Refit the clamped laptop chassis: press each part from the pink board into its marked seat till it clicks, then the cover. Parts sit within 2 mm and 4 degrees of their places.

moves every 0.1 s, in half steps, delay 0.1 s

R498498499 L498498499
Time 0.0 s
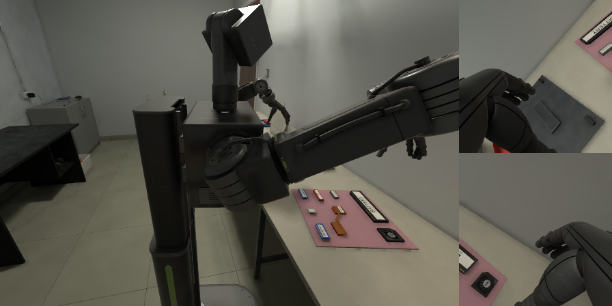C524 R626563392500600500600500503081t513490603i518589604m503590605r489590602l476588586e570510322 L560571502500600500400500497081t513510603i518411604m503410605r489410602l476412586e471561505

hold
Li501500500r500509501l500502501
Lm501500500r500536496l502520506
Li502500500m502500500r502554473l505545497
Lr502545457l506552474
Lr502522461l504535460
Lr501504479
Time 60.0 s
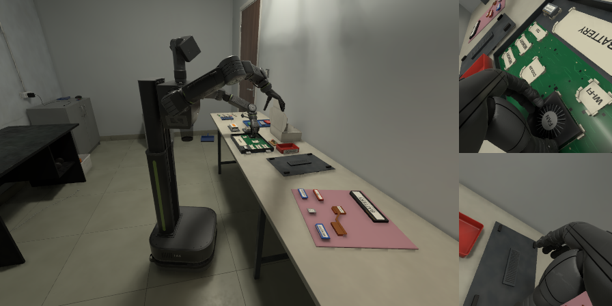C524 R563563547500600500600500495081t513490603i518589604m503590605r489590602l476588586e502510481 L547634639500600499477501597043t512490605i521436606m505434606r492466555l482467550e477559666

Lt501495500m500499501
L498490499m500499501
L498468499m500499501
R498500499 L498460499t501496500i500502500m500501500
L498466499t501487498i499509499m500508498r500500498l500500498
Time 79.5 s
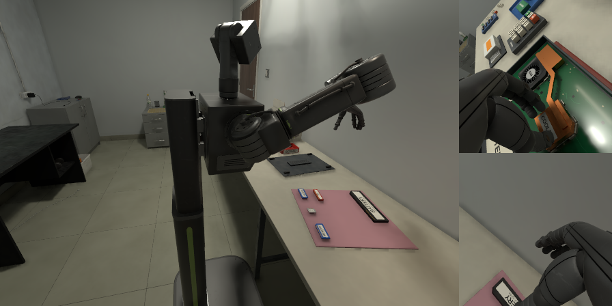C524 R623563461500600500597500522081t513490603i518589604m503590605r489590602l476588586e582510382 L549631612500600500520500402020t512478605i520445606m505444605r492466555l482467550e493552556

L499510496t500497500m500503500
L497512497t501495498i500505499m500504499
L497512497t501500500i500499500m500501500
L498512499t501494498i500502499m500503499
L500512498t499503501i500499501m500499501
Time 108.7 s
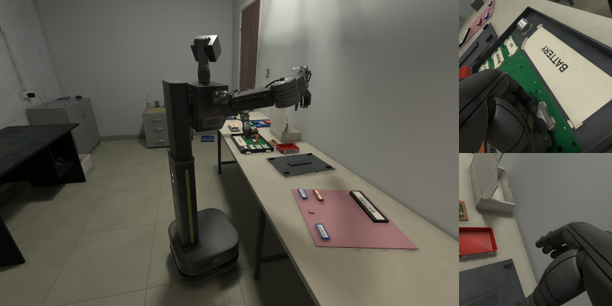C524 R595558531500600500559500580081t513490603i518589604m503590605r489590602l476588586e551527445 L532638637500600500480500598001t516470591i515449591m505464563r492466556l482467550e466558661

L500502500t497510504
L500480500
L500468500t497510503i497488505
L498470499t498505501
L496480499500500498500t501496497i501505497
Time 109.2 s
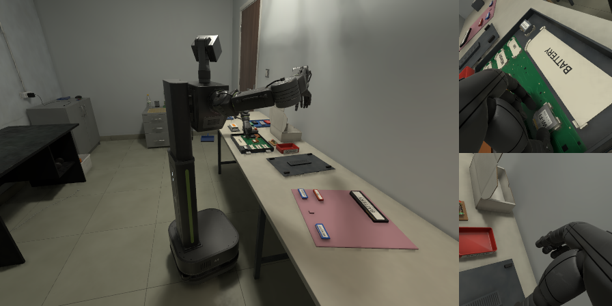C524 R595558532500600500560500580081t513490603i518589604m503590605r489590602l476588586e551527445 L532635637500600500480500598017t513480595i513437597m505464563r492466556l482467550e465557662

L496490499t501493496i502510495
Li502510495
Li501506497
Lt500498499
hold
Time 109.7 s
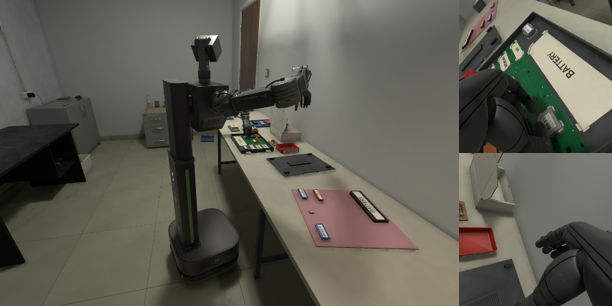C524 R595558532500600500559500580081t513490603i518589604m503590605r489590602l476588586e551527445 L532634638501600500480501598005t514473591i515447592m505464563r492466556l482467550e464556662

R498500499
L498490499t500501500
L498474499500500502500e502482501
L488456493500508502500t500507501i499494500
L465446484500522502500t500512501i499488500
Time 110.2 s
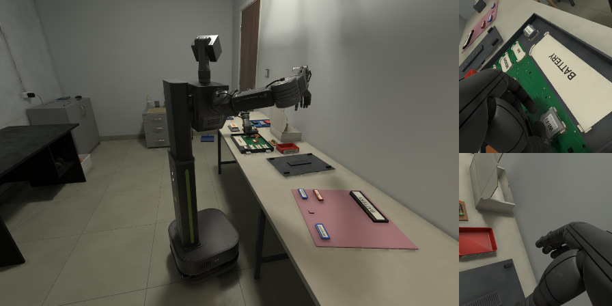C524 R595558532500600500559500580081t513490603i518589604m503590605r489590602l476588586e551527445 L532631637500600500480500598005t514473590i515448592m505464563r492466556l482467550e464556662

L447450476500534500500t499512501
L442466473500536500500
L451484477500530500500t499504499
Lt500501499
hold
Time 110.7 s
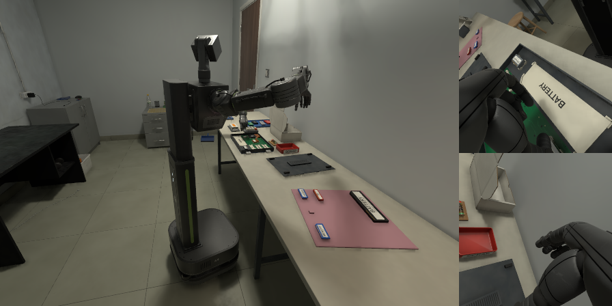C524 R595558531500600500559500580081t513490603i518589604m503590605r489590602l476588586e551527445 L523624633501600500499500600024t513486591i514436592m505464563r492466556l482467550e459551664

L495500497
hold
hold
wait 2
B500498495
L498498500500502500500 B500495485
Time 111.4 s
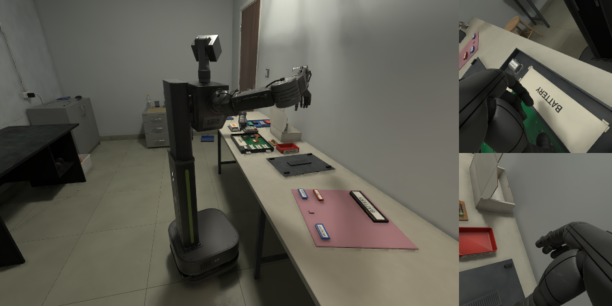C524 R595558531500600500560500580081t513490603i518589604m503590605r489590602l476588586e551527445 L522624633500600500501500600023t513486590i514436592m505464563r492466556l482467550e458551664

B499490473
B499485461
L501498494 B498481451
B498478441
B497476433
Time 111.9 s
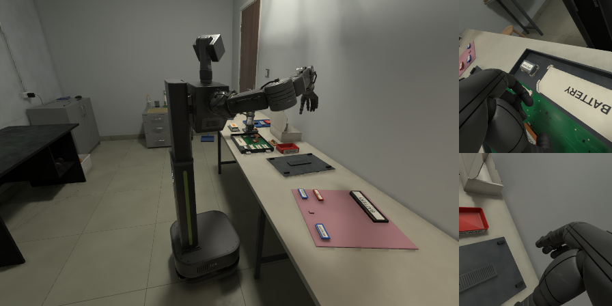C524 R596558503500600500571500570081t513490603i518589604m503590605r489590602l476588586e539527424 L540624614500600500518500598023t513486590i514436592m505464563r492466556l482467550e481551654

B497473427
B497472423
B497471420
B496470418
B496470419
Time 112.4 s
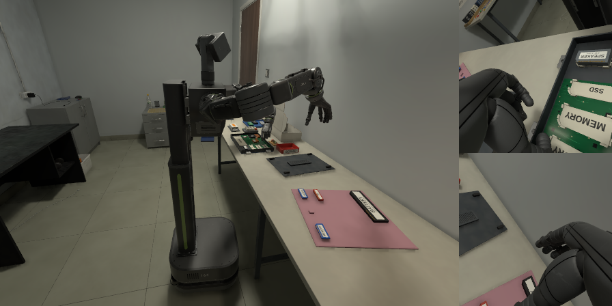C524 R588558456500600500586500550081t513490603i518589604m503590605r489590602l476588586e517527397 L561624578500600500542500591023t513486590i514436592m505464563r492466556l482467550e511551634

B497471422
L496498501 B497473427
B498476434
B498479442
B498482450
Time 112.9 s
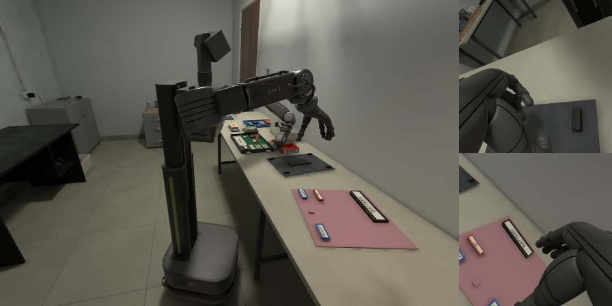C524 R567558410500600500597500526081t513490603i518589604m503590605r489590602l476588586e482527371 L573624534500600500564500577023t513486590i514436592m505464563r492466556l482467550e541551601

B498485461
B499490472
B500495485
B501498492
B504499491
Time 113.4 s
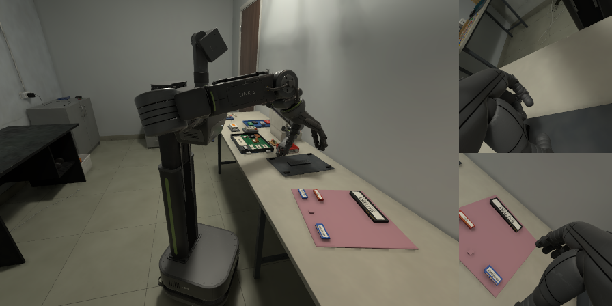C524 R555558393500600500599500515081t513490603i518589604m503590605r489590602l476588586e463526363 L575624516500600500572500569023t513486590i514436592m505464563r492466556l482467550e552551583

B508498480
B513497467
B517495456
B521494446
B524493438
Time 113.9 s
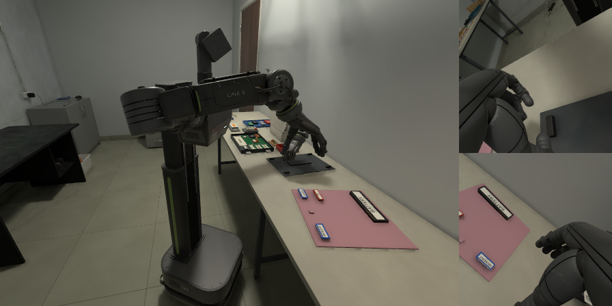C524 R549558380500600500600500504081t513490603i518589604m503590605r489590602l476588586e456526361 L582624500500600500579500561023t513486590i514436592m505464563r492466556l482467550e563551572

B527492430
B528491425
B530491421
B531490419
B531490418
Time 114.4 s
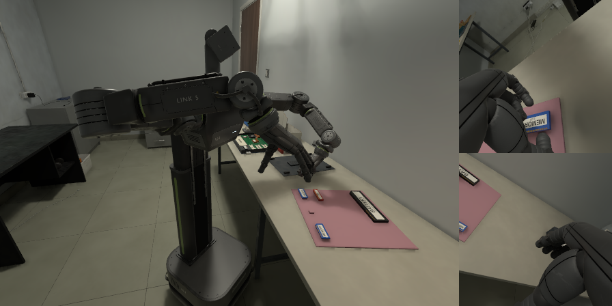C524 R528558351500600500598500478081t513490603i518589604m503590605r489590602l476588586e434527356 L592624458500600500592500538023t513486590i514436592m505464563r492466556l482467550e592551534

B530490420
B529491424
B527492429
B524493436
B521494444
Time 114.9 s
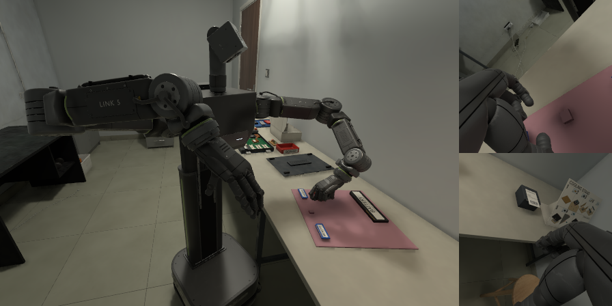C524 R499558327500600500588500452081t513490603i518589604m503590605r489590602l476588586e409527358 L589624412500600500599500511023t513486590i514436592m505464563r492466556l482467550e610551484

B517495454
B513496465
B509497476
B505499488
hold
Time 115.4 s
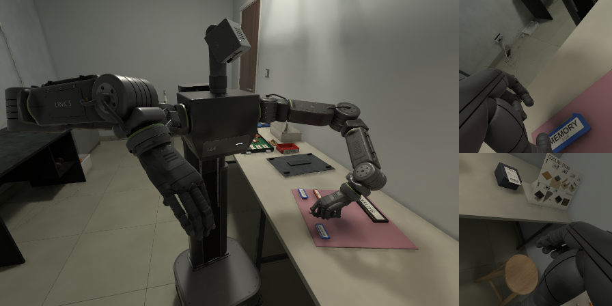C524 R482558318500600500580500441081t513490603i518589604m503590605r489590602l476588586e396527362 L583624391500600500600500498023t513486590i514436592m505464563r492466556l482467550e614551456

hold
hold
hold
hold
L500516502
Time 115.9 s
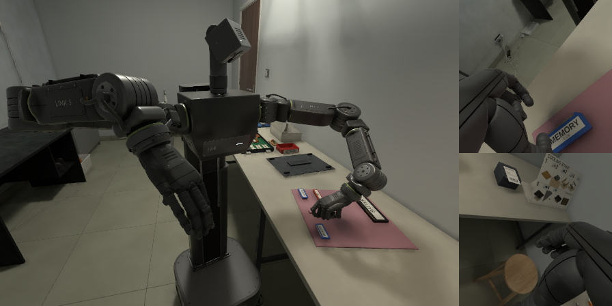C524 R482558318500600500580500440081t513490603i518589604m503590605r489590602l476588586e396527363 L584624391500600500600500498023t513486590i514436592m505464563r492466556l482467550e614551455

L501534504
L503554505
L503564505
L501560504
L501548504
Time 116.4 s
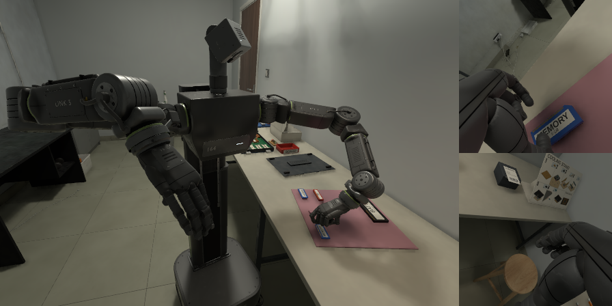C524 R482558318500600500580500440081t513490603i518589604m503590605r489590602l476588586e396527363 L584634391500600500600500498023t513486590i514436592m505464563r492466556l482467550e614556453

L499530502
hold
hold
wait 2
L500504502500498500500
L503508503
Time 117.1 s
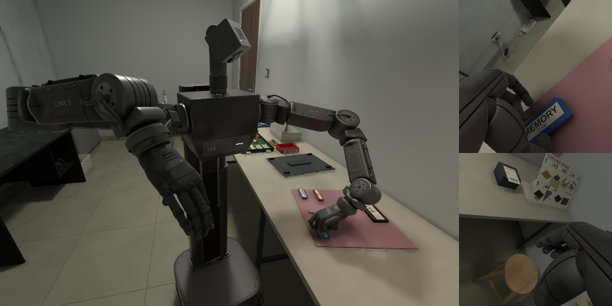C524 R482558318500600500580500440081t513490603i518589604m503590605r489590602l476588586e396527363 L584638391500600500600500498023t513486590i514436592m505464563r492466556l482467550e613558452

L503512503
L501514504
hold
L499506502
L500502500
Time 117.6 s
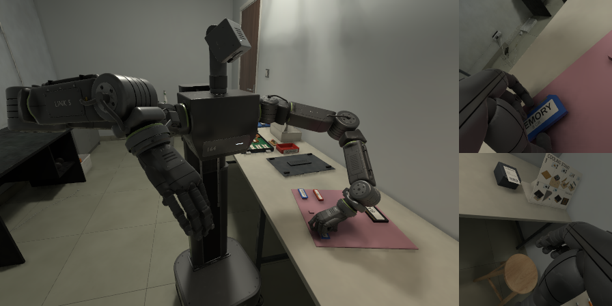C524 R482558318500600500580500440081t513490603i518589604m503590605r489590602l476588586e396527363 L584640392500600500600500498023t513486590i514436592m505464563r492466556l482467550e613559452

hold
hold
Lt500498500i500503500
L499500502t500495500i500505500
Li500505500
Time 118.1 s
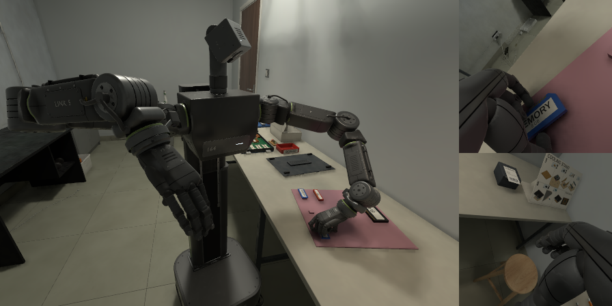C524 R482558318500600500580500440081t513490603i518589604m503590605r489590602l476588586e396527363 L584641391500600500600500498022t513485590i514437592m505464563r492466556l482467550e613559451

Li501505500
Li501505500
Lt500503500i500501499m500500499
L500496502t500501500i500502499m500500498r500500498l500500498
L500486502t500500499i500501499m500500497e501488498
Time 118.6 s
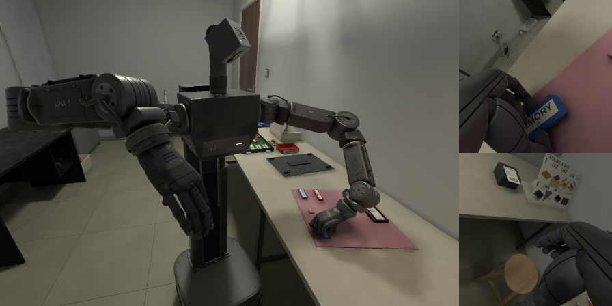C524 R482558318500600500580500440081t513490603i518589604m503590605r489590602l476588586e396527363 L584641392500600500600500498018t513483591i514442592m505464563r492466556l482467550e613559451

L500472502t501497499i501504499m500500497r500500497
L499450502m500500497l500500498
L499430502r500500498
L498420500t500499500m500500498r500499498
L499422502t499499500l500499499
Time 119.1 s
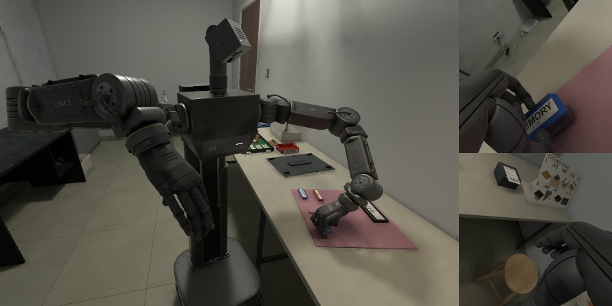C524 R482558318500600500580500440081t513490603i518589604m503590605r489590602l476588586e396527363 L584632392500600500600500498016t514482590i515443591m505463558r492467552l482467547e614556453

L499446502
L499470502
hold
hold
hold
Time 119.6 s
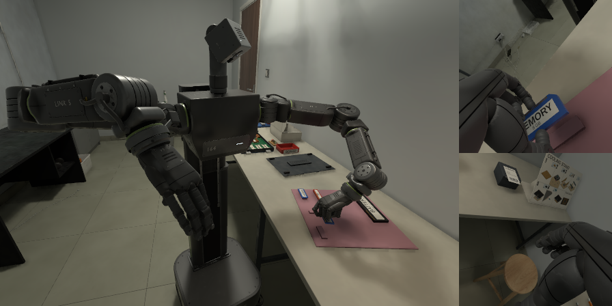C524 R482558318500600500580500440081t513490603i518589604m503590605r489590602l476588586e396527363 L584624392500600500600500498016t514482591i515443591m505463557r492466551l482466547e615552456

hold
B499500505
B498499513
B496498523
B494498533
B492497542
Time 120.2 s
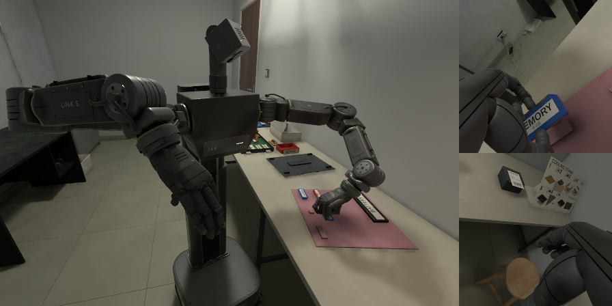C524 R488558319500600500583500444081t513490603i518589604m503590605r489590602l476588586e398527360 L586624397500600500600500503016t514482591i515443591m505463557r492466551l482466547e614552461

B491496550
B490496557
B489496565
B488495571
B487494576
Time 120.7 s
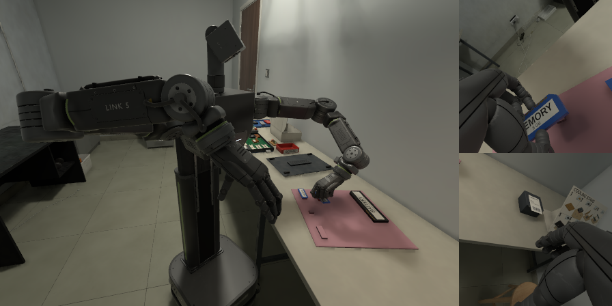C524 R511558326500600500593500462081t513490603i518589604m503590605r489590602l476588586e414527349 L592624422500600500597500523016t514482591i515443591m505463557r492466551l482466547e607552489

B486494579
B486493582
B485493584
B485493585
B486494584
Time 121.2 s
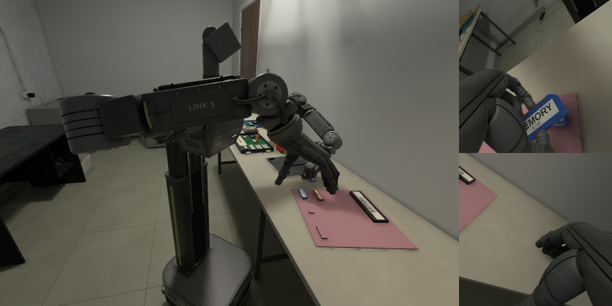C524 R542558344500600500600500491081t513490603i518589604m503590605r489590602l476588586e442526338 L591624460500600500586500551016t514482591i515443591m505463557r492466551l482466547e586552527

B486494582
B486494579
B487494575
B488495570
B489495564
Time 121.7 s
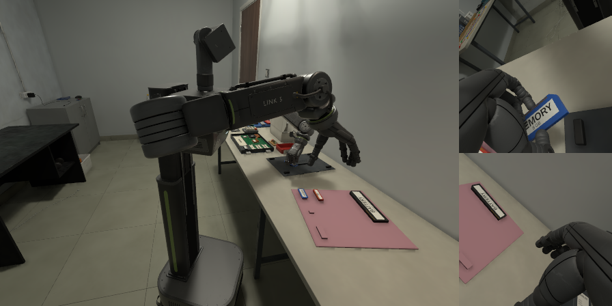C524 R565558370500600500598500520081t513490603i518589604m503590605r489590602l476588586e472526335 L579624495500600500568500573016t514482591i515443591m505463557r492466551l482466547e555552558

B490496557
B492496549
B493497541
B494498532
B496499522
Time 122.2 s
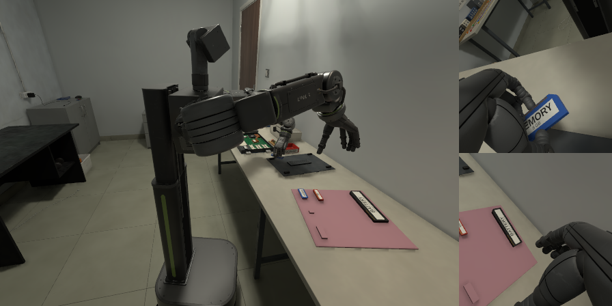C524 R576558390500600500593500537081t513490603i518589604m503590605r489590602l476588586e492526339 L567624515500600500554500584016t514482591i515443591m505463557r492466551l482466547e530552574

B498499512
hold
hold
hold
hold
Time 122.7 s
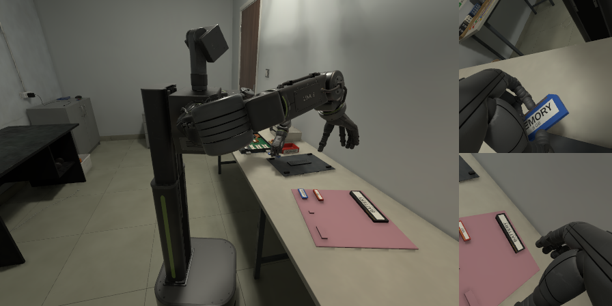C524 R578558393500600500592500540081t513490603i518589604m503590605r489590602l476588586e496526340 L565624518500600500551500586016t514482591i515443591m505463557r492466551l482466547e524552576

hold
L498498517500484500500
L497498536500466500500
L497500565500440500500
L497500587500422498500
L496500602500408498500
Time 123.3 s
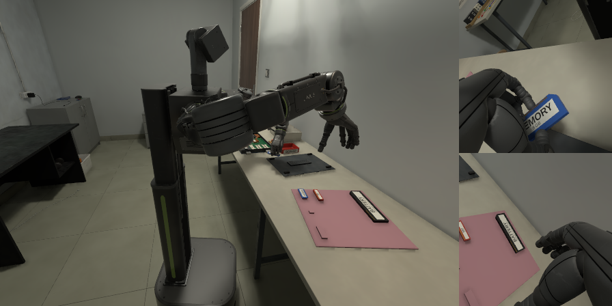C524 R578558393500600500592500540081t513490603i518589604m503590605r489590602l476588586e496527340 L564624524500600500532500595016t514482591i515443591m505463557r492466551l482466547e515552582

L495498606500404500500
L496498608500400500500
L496498608500400500500
L496498608500400500500
L496498608500402500500t501498499i500502500
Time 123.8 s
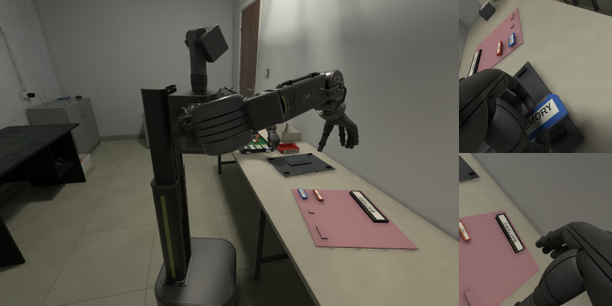C524 R577558393500600500592500540081t513490603i518589604m503590605r489590602l476588586e496527340 L564624544500600500472500596016t514482591i515443591m505463557r492466551l482466547e497551590

L496498608500402500500
L495498606500402498500
L497498606501400498500e433496502
L497498606502400500500e442496500
L497498606502400500500e456500498
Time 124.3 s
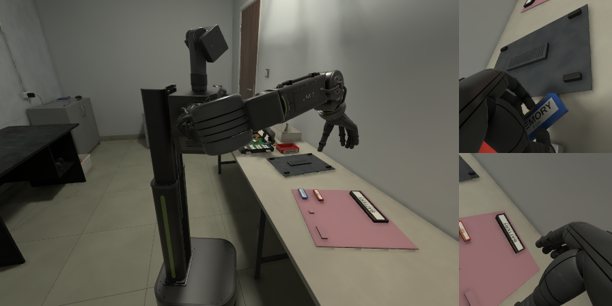C524 R577558393500600500592500540081t513490603i518589604m503590605r489590602l476588586e496527340 L564624566500600499417500556016t515481591i514442592m505463557r492466551l482466547e479549592

L497500606502402500500e465500498
L499512603501404498500
L499526597501410498500
L499546570502434500500
L499556539502462500500
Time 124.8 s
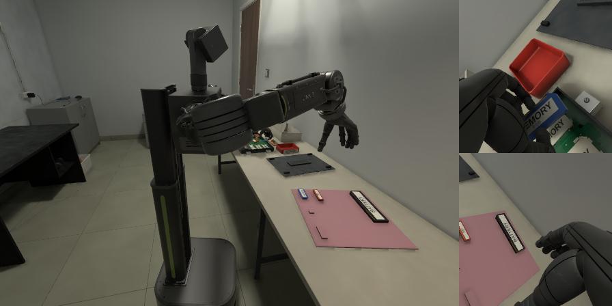C524 R577558393500600500592500540081t513490603i518589604m503590605r489590602l476588586e496526340 L563626587500600499400500491016t515481591i514442592m505463557r492466551l482466547e473549592

L499546515t499500499
L499526504
hold
Li500504499
hold
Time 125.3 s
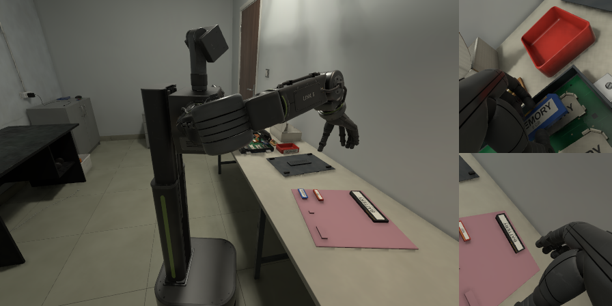C524 R578558393500600500592500540081t513490603i518589604m503590605r489590602l476588586e496526340 L563634592500600500403500475016t514482590i514442592m505463557r492466551l482466547e477550592

hold
L500500498501500498500
L501500494502502493500
L502502491503504489500
L503504489504504484500
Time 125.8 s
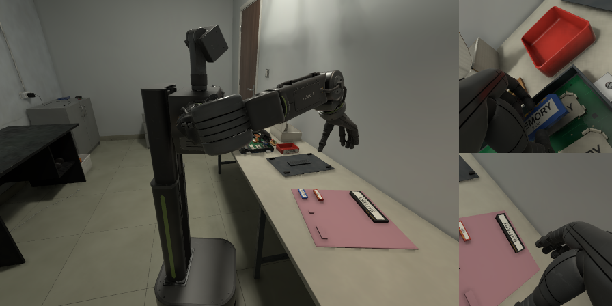C524 R578558393500600500592500540081t513490603i518589604m503590605r489590602l476588586e496526340 L564634592501600500403501475016t514482590i514443592m505463557r492466551l482466547e477550592

L503508489504504484500
L503510489503504487500
L501510489503504487500
L500512492
L501512494501502494500
